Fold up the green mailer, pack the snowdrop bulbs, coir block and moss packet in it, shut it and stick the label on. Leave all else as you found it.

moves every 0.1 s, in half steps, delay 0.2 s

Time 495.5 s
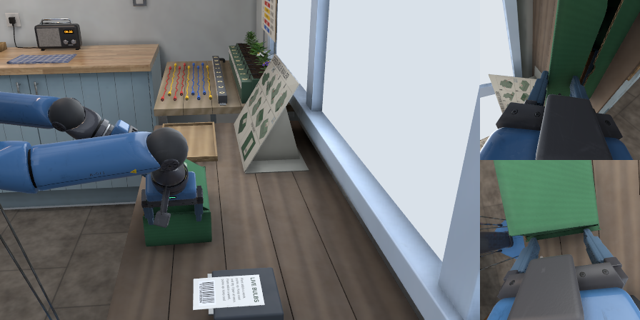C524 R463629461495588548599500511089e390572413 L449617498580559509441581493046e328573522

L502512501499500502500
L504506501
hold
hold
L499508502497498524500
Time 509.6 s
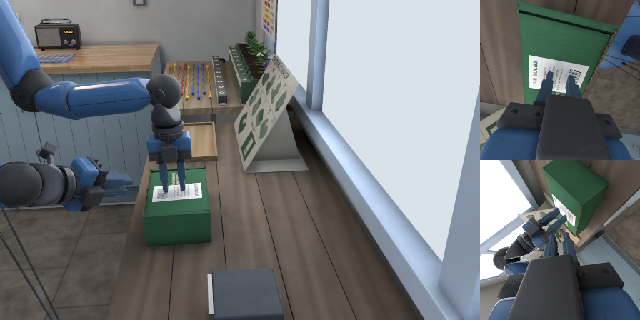C524 R439607459556538573450587494014e331570397 L458626487503600500401503488028e380571506

L504522501
R505500497 L504514499
hold
hold
hold
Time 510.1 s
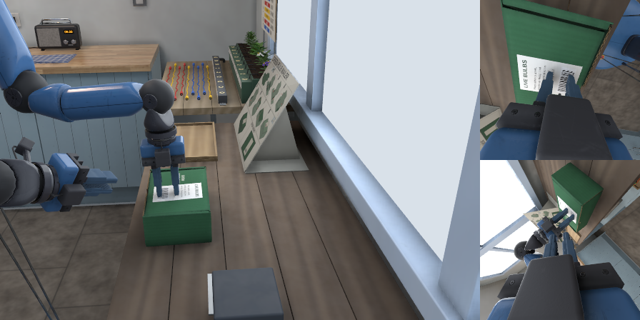C524 R435601449557537573451587494014e324567406 L456628487503600500401503488028e377572507

hold
hold
R504502499
R507502498
R509502498
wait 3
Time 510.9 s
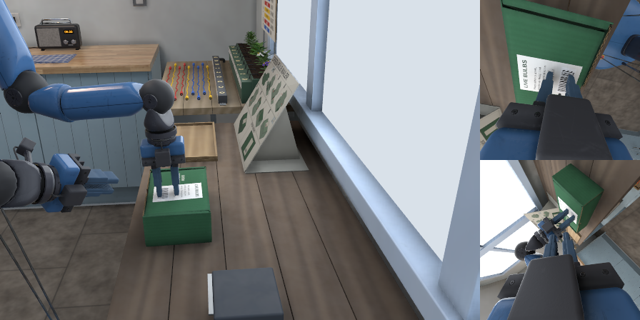C524 R436601449557537573451587494014e324568406 L456628487503600500401503488028e377572506

R504502499500500500540 L502502499500500500540
R504502499500500500540 L501482502500500500540
R502500501500500500540 L498446514501500498540
R500500500500500500540 L491418531500500494540
R498500501500500500540 L479428560501500488540
R496498501500500500540 L467452586502500484527
